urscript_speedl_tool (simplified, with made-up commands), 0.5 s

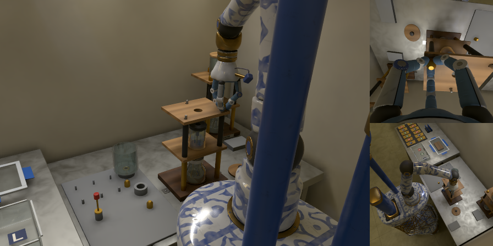R 133 383 925, 0 100 -1, -99 0 -14, 11, tips 0 -13 145, 12 6 144, -14 6 145. Base. Camera 676, 1 43 90, 100 -3 0

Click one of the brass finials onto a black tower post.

speedl(in_tool([-0.002, 0.000, -0.020, 0.01, -0.01, 0.00]), a=5)
rq_move(218)
set_thumb([0.000, 0.000, 0.000])
set_index([0.000, 0.000, 0.000])
set_middle([0.000, 0.000, 0.000])
set_base([0.000, 0.000, 0.000])
